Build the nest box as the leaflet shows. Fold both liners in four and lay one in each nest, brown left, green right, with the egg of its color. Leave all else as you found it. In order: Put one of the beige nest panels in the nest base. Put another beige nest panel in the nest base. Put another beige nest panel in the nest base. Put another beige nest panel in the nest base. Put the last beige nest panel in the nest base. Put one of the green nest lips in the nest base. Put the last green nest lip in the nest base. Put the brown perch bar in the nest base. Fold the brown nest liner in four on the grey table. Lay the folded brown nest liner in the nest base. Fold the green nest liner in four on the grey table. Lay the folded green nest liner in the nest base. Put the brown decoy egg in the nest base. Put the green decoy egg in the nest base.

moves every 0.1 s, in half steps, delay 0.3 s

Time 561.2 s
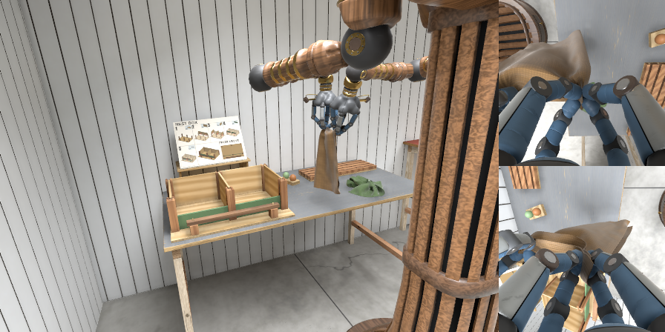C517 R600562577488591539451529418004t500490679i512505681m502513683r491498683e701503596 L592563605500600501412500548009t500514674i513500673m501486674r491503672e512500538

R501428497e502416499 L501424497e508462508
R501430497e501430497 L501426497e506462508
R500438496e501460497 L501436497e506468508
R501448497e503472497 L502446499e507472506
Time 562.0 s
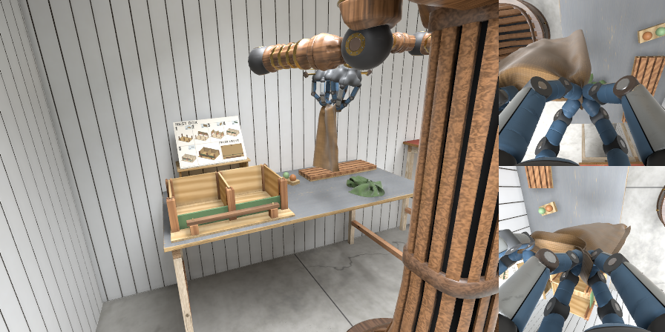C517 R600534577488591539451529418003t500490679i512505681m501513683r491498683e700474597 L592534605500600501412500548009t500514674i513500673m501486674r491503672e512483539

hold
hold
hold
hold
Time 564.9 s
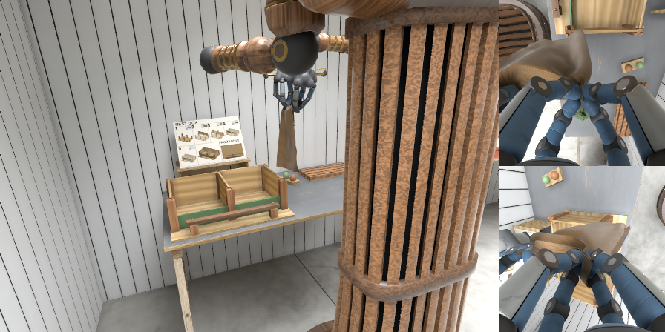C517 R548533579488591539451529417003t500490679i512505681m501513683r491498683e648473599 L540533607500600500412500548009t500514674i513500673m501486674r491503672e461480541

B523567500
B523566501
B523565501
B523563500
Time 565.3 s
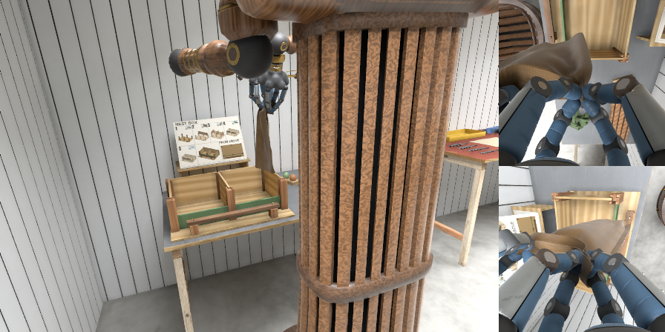C517 R514533579488591539452529417003t500490679i512505681m501513683r491498683e610473600 L506533607500600500412500548009t500514674i513500673m501486674r491503672e422480541

B522561500
B521559500
B520556500
B518552500
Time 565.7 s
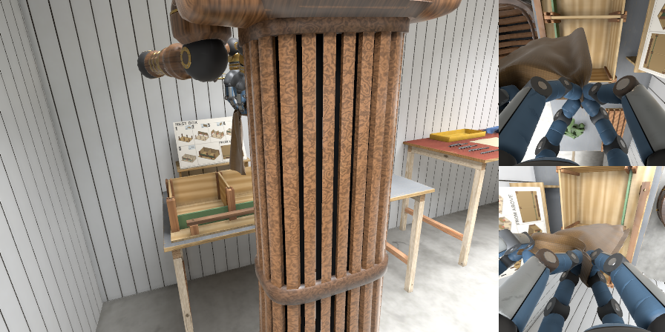C517 R487533580488591539452529417003t500490679i512505681m501513683r491498683e587473600 L479533608500600500412500548009t500514674i513500673m501486674r491503672e400480542

R505498496 B517547501
B515543501
B513538500
B511532500
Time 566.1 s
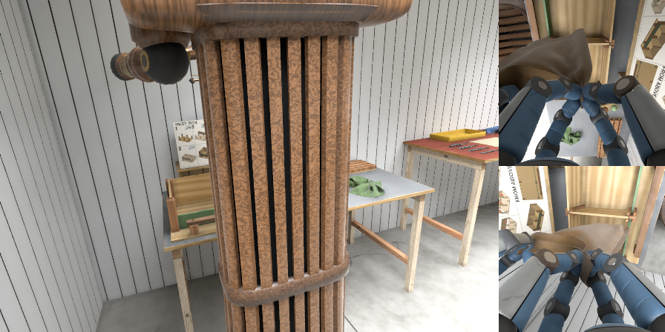C517 R460533581488591539452529417003t500490679i512505681m501513683r491498683e560473601 L452533608500600500412500548009t500514674i513500673m501486674r491503672e373480542

B510526500
B508521500
B505515500
B503509500
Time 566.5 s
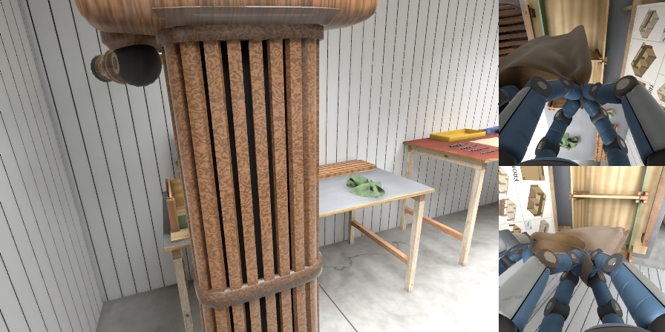C517 R442533581488591539452529417003t500490679i512505681m501513683r491498683e542473601 L434533609501600500412500547009t500514674i513500673m501486674r491503672e355480543

hold
hold
hold
hold
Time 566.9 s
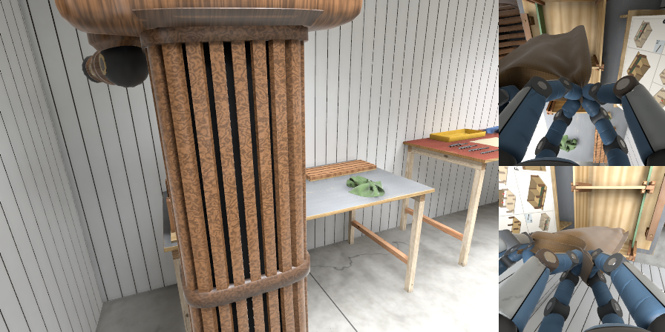C517 R434533581488591539452529417003t500490679i512505681m501513683r491498683e535473602 L426533609501600500412500547009t500514674i513500673m501486674r491503672e348480543

hold
L497500499
hold
hold
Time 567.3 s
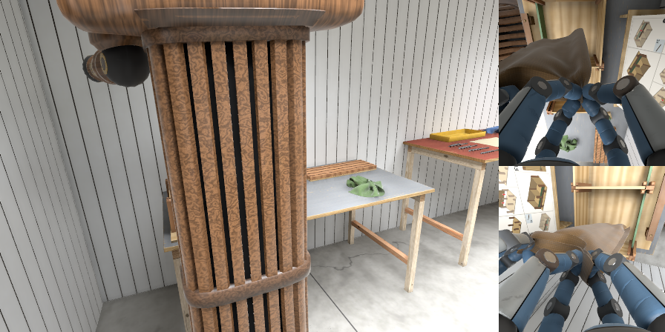C517 R435533581488591539452529417003t500490679i512505681m501513683r491498683e535473602 L427533609500600500412500547009t500514674i513500673m501486674r491503672e348480543

hold
hold
R501498497 L501498497
hold
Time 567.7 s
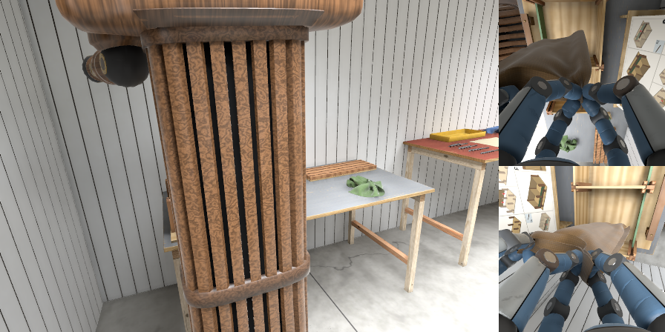C517 R435533581488591539452529417003t500490679i512505681m501513683r491498683e535473602 L427533609500600500412500547009t500514674i513500673m501486674r491503672e348480543

hold
hold
hold
hold
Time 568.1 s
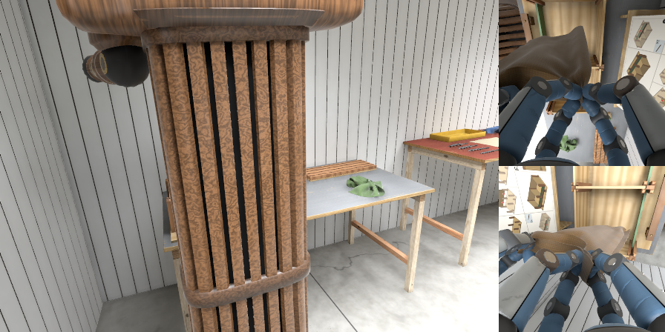C517 R435533581488591539452529417003t500490679i512505681m501513683r491498683e535473602 L427533609500600500412500547009t500514674i513500673m501486674r491503672e348480543

hold
hold
hold
hold
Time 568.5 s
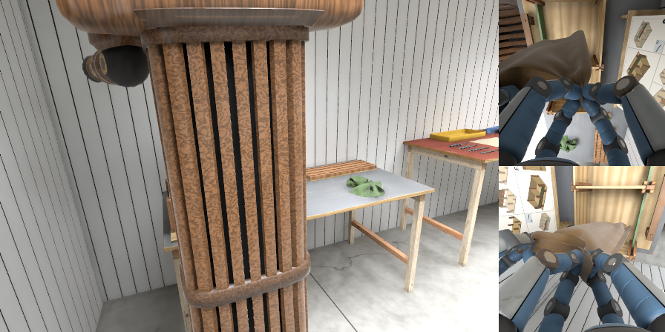C517 R435533581488591539452529417003t500490679i512505681m501513683r491498683e535473602 L427533609500600500412500547009t500514674i513500673m501486674r491503672e348480543

hold
hold
hold
hold
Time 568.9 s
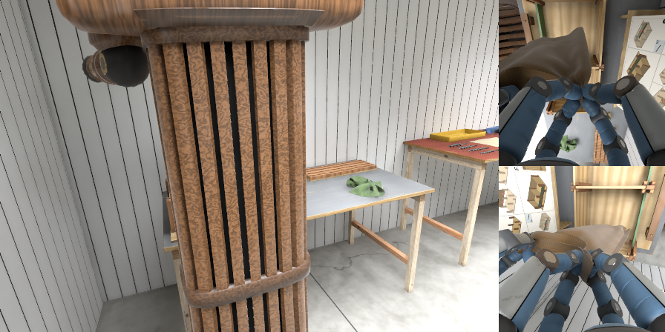C517 R435533581488591539452529417003t500490679i512505681m501513683r491498683e535473602 L427533609500600500412500547009t500514674i513500673m501486674r491503672e348480543

hold
hold
hold
hold
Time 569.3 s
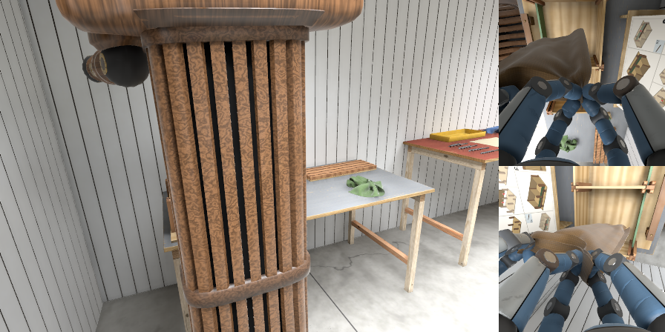C517 R435533581488591539452529417003t500490679i512505681m501513683r491498683e535473602 L427533609500600500412500547009t500514674i513500673m501486674r491503672e348480543

R503502497 L504502498
R506506500 L506506500
R510518504 L512518503
R516532506 L521528509
R522542510 L528540514
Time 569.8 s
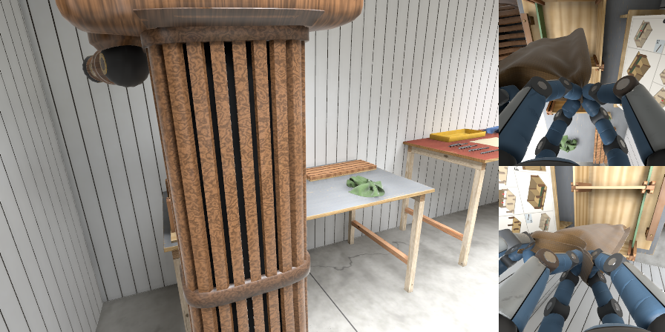C517 R435533581488591539452529417003t500490679i512505681m501513683r491498683e535473602 L427534609500600500412500547009t500514674i513500673m501486674r491503672e348480543

R525548513 L532546515
R528552514500502500500 L534550514
R528552514 L534548514
R525552513e538528497 L532548515e532518519
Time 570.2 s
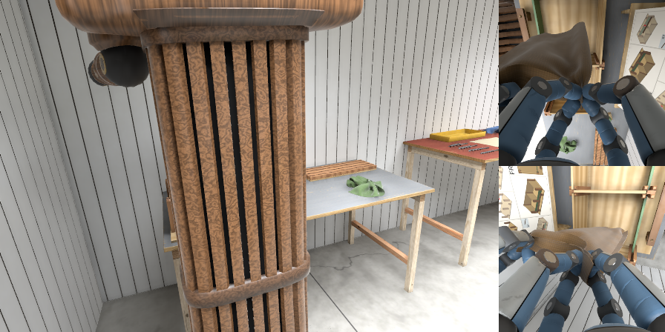C517 R439543584488591539452529417003t500490679i512505681m501513683r491498683e541480602 L433543612500600500412500547009t500514674i513500673m501486674r491503672e353485547

R523552512 L531548513
R522548510 L527546512
R520546507 L524544510
R517544504 L519542505
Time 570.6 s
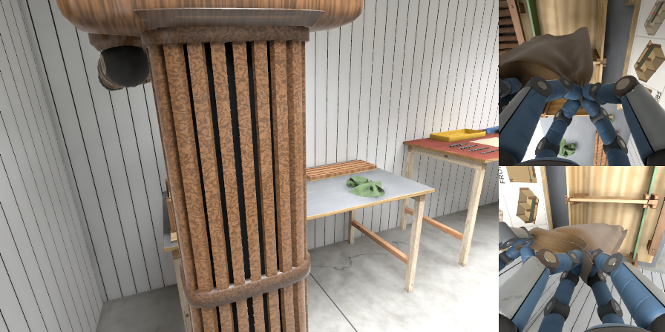C517 R444553588489591539451529418003t500490679i512505681m501513683r491498683e547484601 L439552616500600500412500547009t500514674i513500673m501486674r491503672e358489550

R514540503 L519540503
R513540501 L518538501
R513540501 L516538502e521516509
R513540501 L515540505
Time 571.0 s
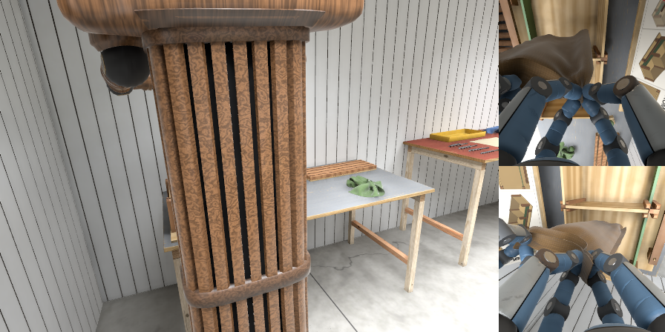C517 R449564590489591539451529418003t500490679i512505681m501513683r491498683e552491600 L444562618500600500412500547009t500514674i513500673m501486674r491503672e363494552

R513540501 L516540502
R513538501 L516538502500500500500
R512536502 L514536503
R509534501 L511532500
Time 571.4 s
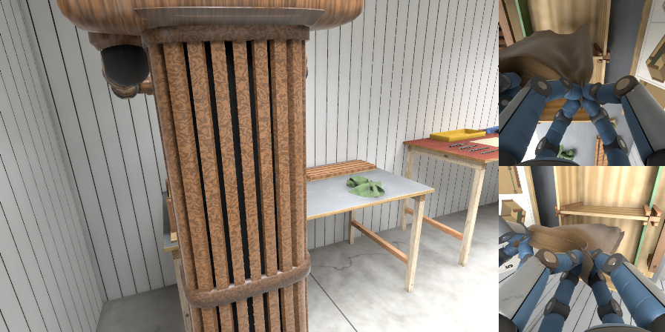C517 R452574591489591539451529418003t500490679i512505681m501513683r491498683e557497598 L449573619500600500412500547009t500514674i513500673m501486674r491503672e368500554

R506528498e507512497 L506528500
R501522497e504510498 L502524499
R498522496e499514498 L499522498
R498522496e499514498 L498520496
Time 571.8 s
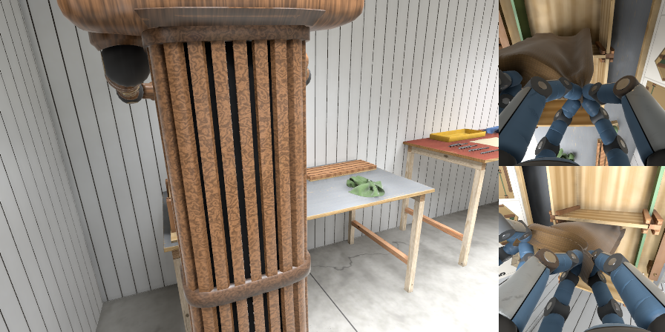C517 R454581592489591539451529418003t500490679i512505681m501513683r491498683e559501597 L452580620500600499412500547009t500514674i513500673m501486674r491503672e370503554

R498520496498500501500e498514496 L498520496
R498516496e501510497 L498518496
R498512496 L498512496
R498508496 L499506498
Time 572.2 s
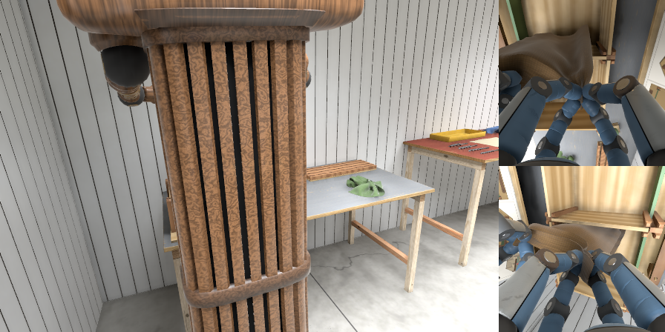C517 R455586592489591539451529418003t500490679i512505681m501513683r491498683e559503597 L452585620500600500412500547009t500514674i513500673m501486674r491503672e371506554

R498504496 L497502499
hold
hold
hold
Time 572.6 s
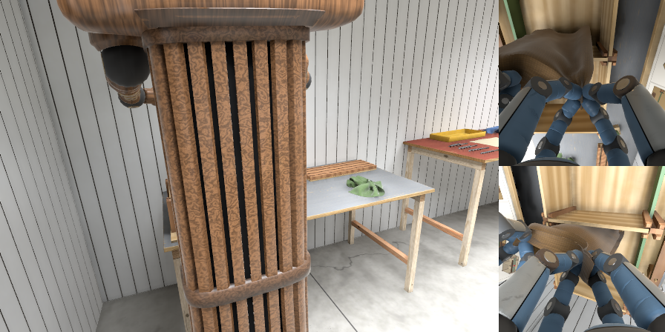C517 R454589592488592538451528418003t500490679i512505681m501513683r491498683e560505596 L452588620500600500412500547009t500514674i513500673m501486674r491503672e372508554

hold
hold
hold
hold
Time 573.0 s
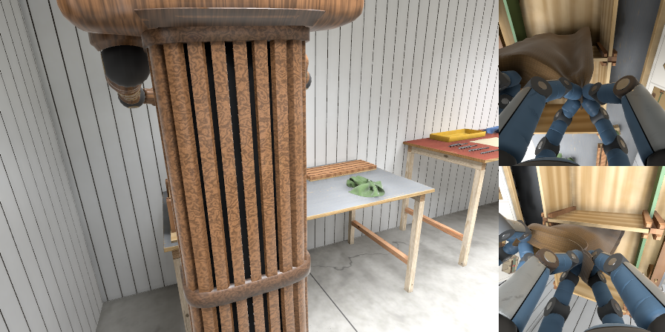C517 R454589592488592538451528418003t500490679i512505681m501513683r491498683e560505596 L452588620500600500412500547009t500514674i513500673m501486674r491503672e372508554

hold
L498500496
R500500496
R501504497 L501504497
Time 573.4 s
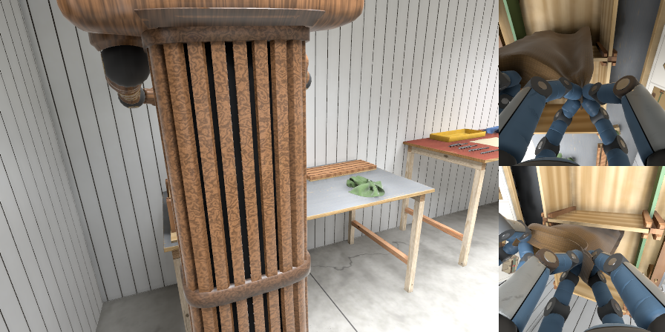C517 R454589592488592538451528418003t500490679i512505681m501513683r491498683e560505596 L452588620500600500412500547009t500514674i513500673m501486674r491503672e372508554

R501506497 L504506498
R500508496 L501510497e505498502
R496510495 L496510495
R486510493 L484508494
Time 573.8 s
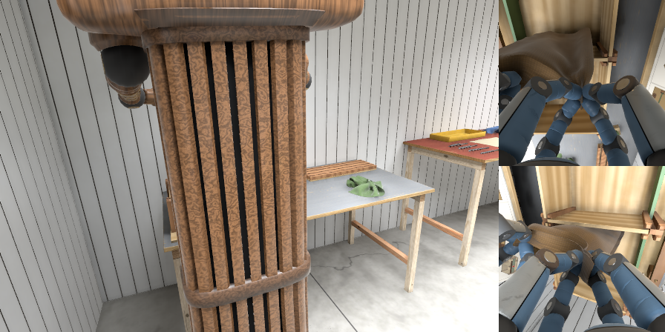C517 R455590592488592538451528418003t500490679i512505681m501513683r491498683e560505596 L452589620500600500412500547009t500514674i513500673m501486674r491503672e372509554

R478508490 L476506490
R474506489 L471504488
R473504488 L471504488
R473504488 L471506488
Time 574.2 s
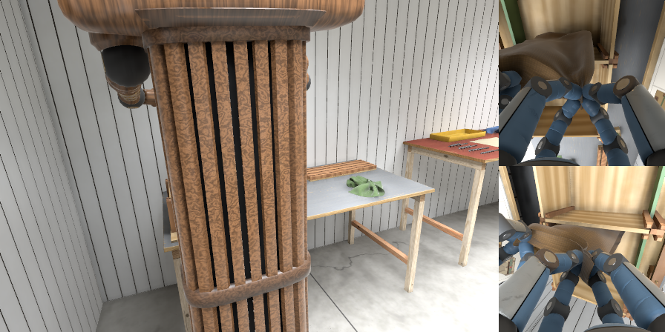C517 R453593592488592538451528418003t500490679i512505681m501513683r491498683e559507596 L450591620500600500412500547009t500514674i513500673m501486674r491503672e371509554

R473506488 L471506488
R470506486 L471504488
R471506488 L471504488
R471506488 L471506488
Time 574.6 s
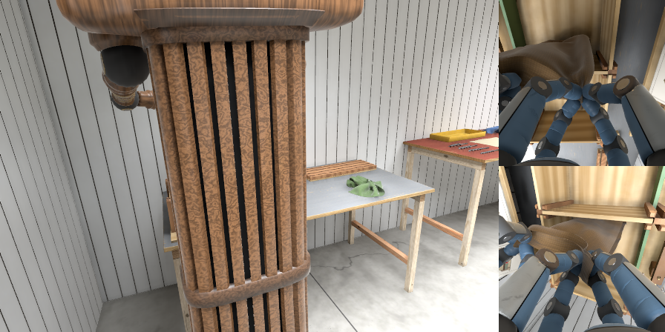C517 R447594590488592538451528418003t500490679i512505681m501513683r491498683e552509597 L444593618500600500412500547009t500514674i513500673m501486674r491503672e366510551

R473506488 L469506489
R470508486 L469506489e480498489
R470510486 L469508489
R470512486 L469510489
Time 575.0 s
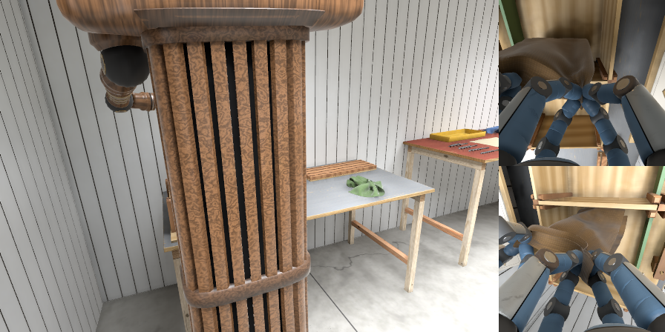C517 R441596588488592538451528418003t500490679i512505681m501513683r491498683e545512598 L438594616500600500412500547009t500514674i513500673m501486674r491503672e361511548

R471512488 L469510487
R471512488 L469510487
R470510486 L469510487
R470510486 L469512487
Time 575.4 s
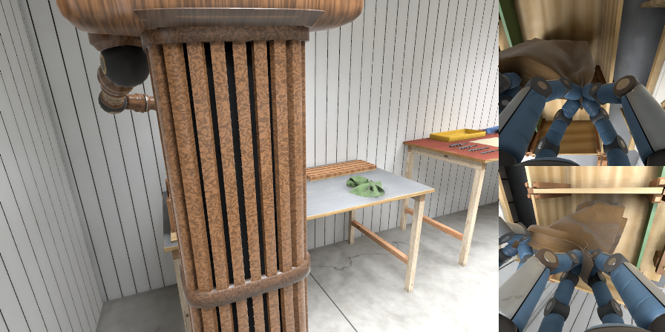C517 R435598586489592538451528418003t500490679i512505681m501513683r491498683e538515598 L431597614500600500412500547009t500514674i513500673m501486674r491503672e355512544

R470512486e464506498 L469512489
R471512488 L469512489
R471510488 L469510489
R471512488 L469510489
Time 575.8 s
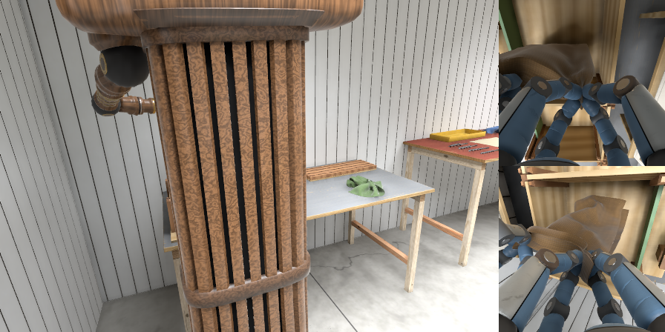C517 R428601583489592538451528418003t500490679i512505681m501513683r491498683e531518597 L424600611500600500412500547009t500514674i513500673m501486674r491503672e350514540

R473510488 L474508489e484500487
R485506491 L483506492
hold
hold
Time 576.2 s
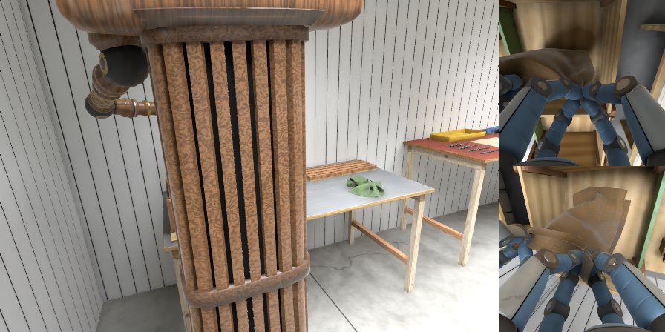C517 R421604581489592538451528418003t500490679i512505681m501513683r491498683e523520597 L417602609500600500412500547009t500514674i513500673m501486674r491503672e346515536

R504498498
hold
hold
hold
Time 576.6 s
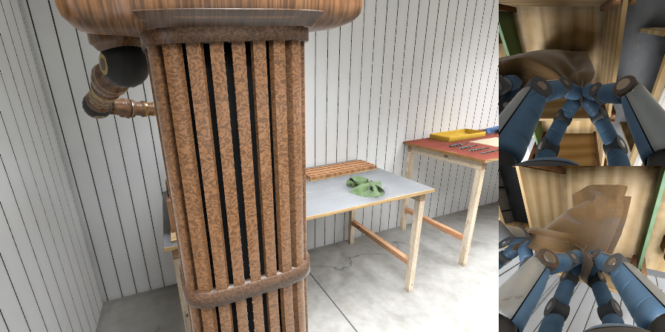C517 R420605581489592538451528418003t500490679i512505681m501513683r491498683e521521596 L415603609500600500412500547009t500514674i513500673m501486674r491503672e344515535

R489504494 L487502495
R476510490 L476508490
R473514488 L471514488
R476514489 L471514488
R478516490 L474514489
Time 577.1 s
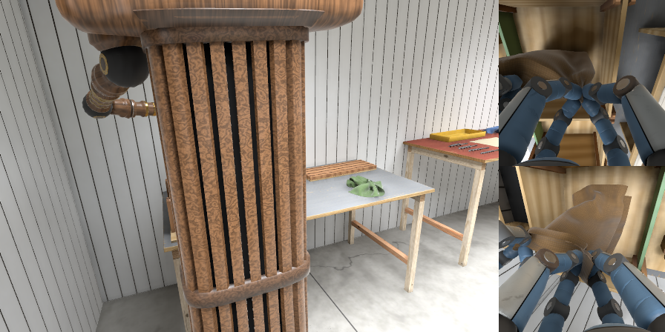C517 R419605581488592538451528418003t500490679i512505681m501513683r491498683e520521596 L414603609500600500412500547009t500514674i513500673m501486674r491503672e343515534

R478516490 L476514490
R481516491498500501500 L479516491
R481516491 L479516491
R481516491 L479516491e491502489
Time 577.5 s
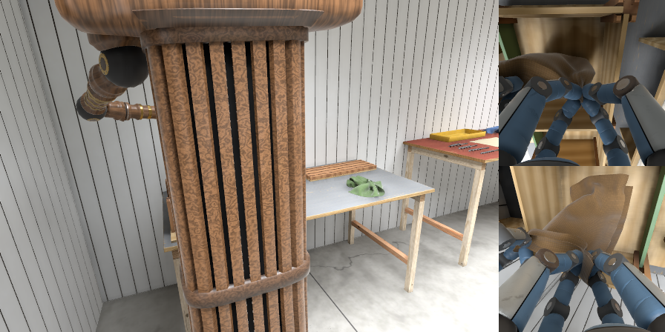C517 R413609579489592538451528418003t500490679i512505681m501513683r491498683e514524595 L408607607500600500412500547009t500514674i513500673m501486674r491503672e340517530

R479516491 L479516491
R478516490497500499500 L476516490
R481516491 L478516490
R481516491 L479516491
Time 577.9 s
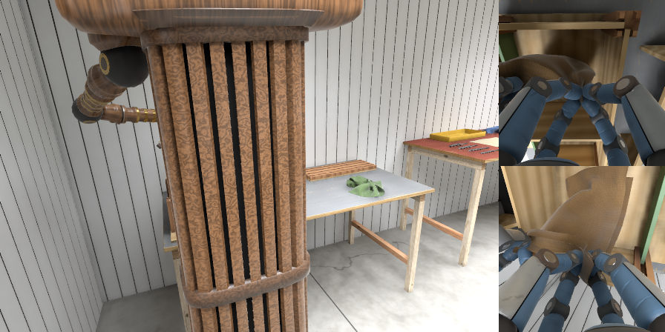C517 R408613577489592538451528417003t500490679i512505681m501513683r491498683e509526593 L403611605500600500412500547009t500514674i513500673m501486674r491503672e337518527

R481516491e477504492 L479516491
R484516494498500501500 L482516493
R491516493 L486516493
R498518496498500501500 L494518496
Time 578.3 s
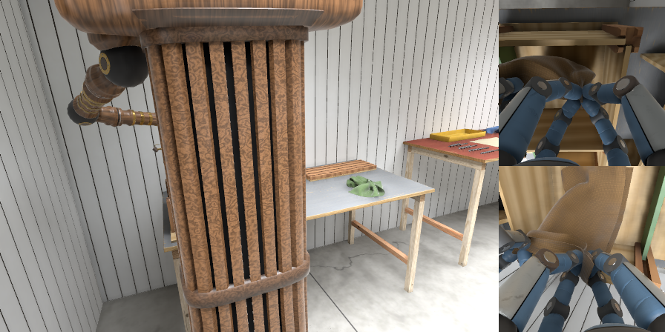C517 R403617575490593536451527417003t500490679i512505681m501513683r491498683e504529590 L398615603500600500412500547009t500514674i513500673m501486674r491503672e335520524

R504518498498500501500 L501518497
R506518500 L506518500
R509518501497500499500 L506518500
R509518501 L506518500
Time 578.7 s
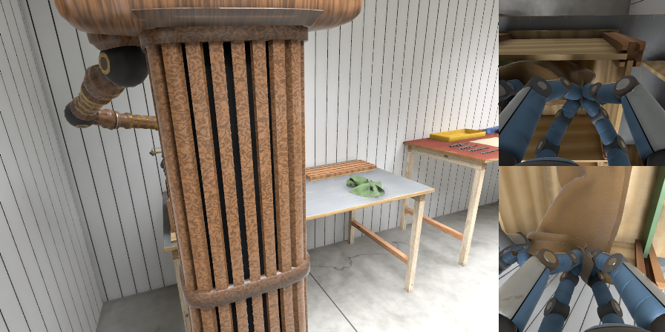C517 R400621574490593536451526417003t500490679i512505681m501513683r491498683e501530589 L394619602500600500412500547009t500514674i513500673m501486674r491503672e333522521

R509518501 L507518501
R508518499498500501500 L509520501
R508518499 L509518501
R506514500 L507516501
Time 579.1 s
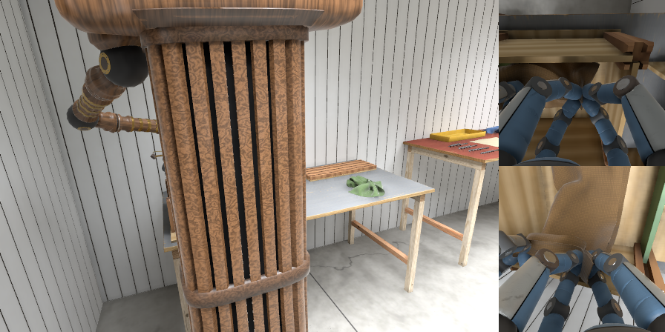C517 R402625575490593534451525417003t500490679i512505681m501513683r491498683e502532588 L395624602500600500412500547009t500514674i513500673m501486674r491503672e335524521

R506510500497500499500 L504512500e508502508
R504506500 L504506498
R504502498
R503500497 L504500498
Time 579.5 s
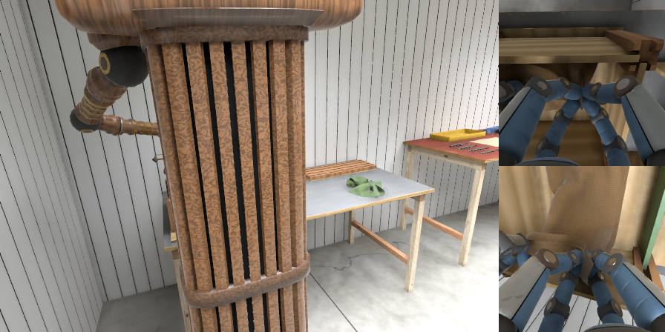C517 R403629575490594533451525416003t500490679i512505681m501513683r491498683e503534588 L396628603500600500412500547009t500514674i513500673m501486674r491503672e337527522

hold
hold
hold
hold
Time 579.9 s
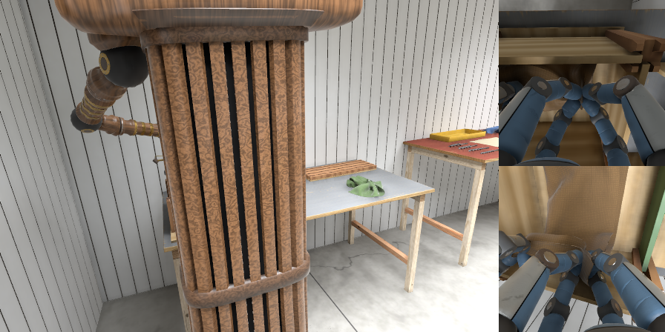C517 R403631575491594532451524416003t500490679i512505681m501513683r491498683e503535587 L396629603500600500412500547009t500514674i513500673m501486674r491503672e337527523

hold
R504498498 L503496501
hold
hold
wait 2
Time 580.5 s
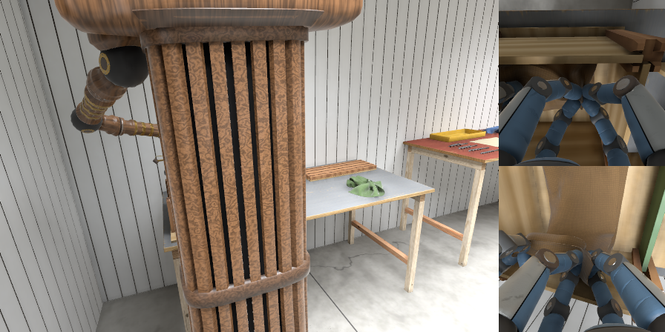C517 R403631575491594532451524416003t500490679i512505681m501513683r490498683e503535587 L396629603500600500412500547009t500514674i513500673m501486674r491503672e337527523

R504500498 L504500498
R506502500 L506502500
R509504501501500497500 L509504501
R513508501500500496500 L512508502
R516512502500500494500 L514514503
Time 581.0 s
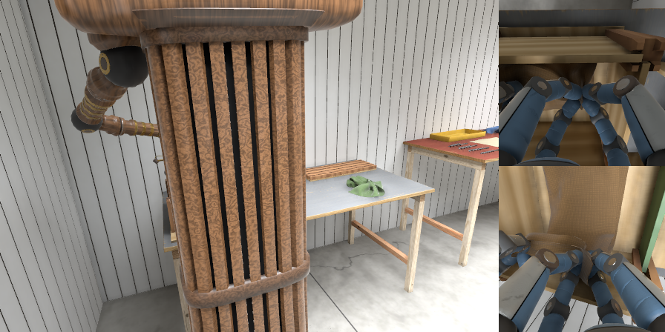C517 R403631575491594532451524416003t500490679i512505681m501513683r490498683e504535587 L396630603500600500412500547009t500514674i513500673m501486674r491503672e337527523

R519514503501500491500 L519518503
R520516502501500491500 L521518504
R521516504501500491500 L519516505
R521516504501500491500e491496499 L519516505
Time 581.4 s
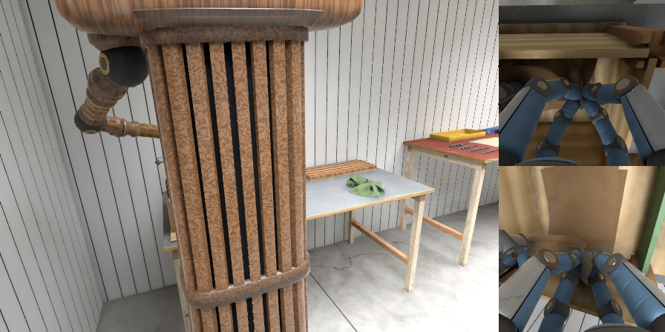C517 R406633576494594533452526416003t500490679i512505681m501513683r491498683e503535587 L399632604500600500412500547009t500514674i513500673m501486674r491503672e339528524

R520516502501500491500 L519516503
R521516504501500491500 L519518503
R521514504501500491500 L519518505
R520514502501500491500 L521516504
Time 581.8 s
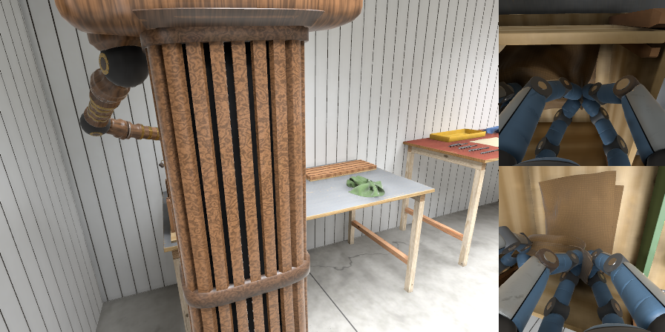C517 R410637577501594533454530416003t500490679i512505681m501513683r491498683e502535587 L403637605500600500412500547009t500514674i513500673m501486674r491503672e343531526

R520514502501502491500 L521514504
R520516502501502491500 L521514504
R520516502501500491500 L521514504
R521514504502500490500 L519516505
